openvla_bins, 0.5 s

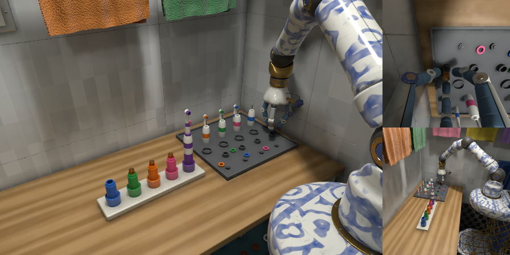R 293 -11 1031, 3 87 49, -100 5 -4, 27, tips 0 -21 146, 19 11 147, -19 11 147. Base. Camera 567, -2 -87 -50

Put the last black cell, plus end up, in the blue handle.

128 128 128 128 128 128 0 128 135 128 122 125 128 134 124 128 128 128 128
